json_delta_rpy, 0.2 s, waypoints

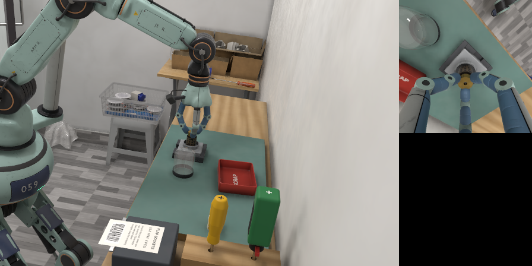R 469 239 100, 0 0 -100, -60 80 0, 20, tips 0 -18 146, 16 8 146, -16 9 146. Base. Camera 980 -694 606, -42 80 -43, 85 51 12

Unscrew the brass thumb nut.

{"arm": {"position": {"x": -0.9, "y": 0.1, "z": 0.0}, "rotation": {"roll": -0.6, "pitch": -0.3, "yaw": 26.0}, "grip": 0.04, "thumb": {"thumb_x": 0.0, "thumb_y": 10.5, "thumb_z": -5.1}, "index": {"index_x": -12.4, "index_y": -9.5, "index_z": -7.9}, "middle": {"middle_x": 14.0, "middle_y": -8.0, "middle_z": -7.7}}, "base": {"forward": -0.2, "left": -0.1, "turn_left": 0.0}}
